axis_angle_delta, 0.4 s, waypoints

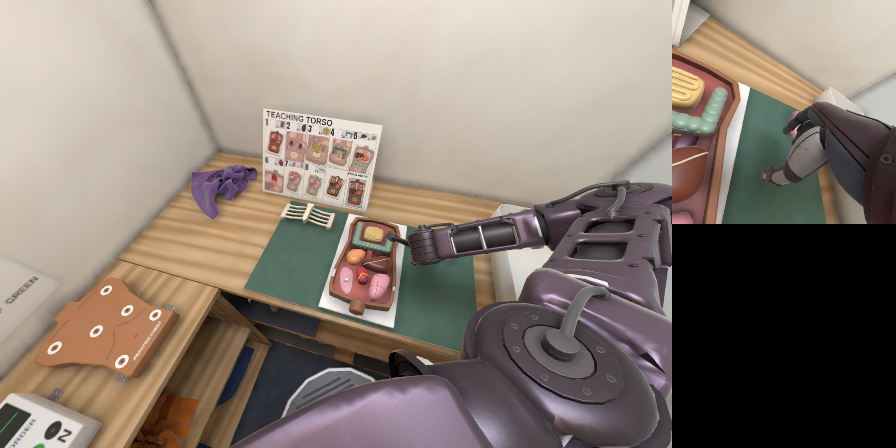R 326 -380 99, 0 0 -100, 41 -91 0, 36, tips 13 6 104, 12 73 105, 6 37 63, -9 33 56, -18 33 49. Base. Camera 118 -34 676, 56 -24 -79, -40 -91 0

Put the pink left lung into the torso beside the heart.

position: 0.4 -4.8 0.1; rotation: -0.02 0.00 -1.00 26.4; gripper: 3.6; thumb: 0.0 0.0 0.0; index: 0.0 0.0 0.0; middle: 0.0 0.0 -0.1; ring: 0.0 0.0 -0.1; little: 0.1 0.0 0.1
base: 0.0 0.0 0.0
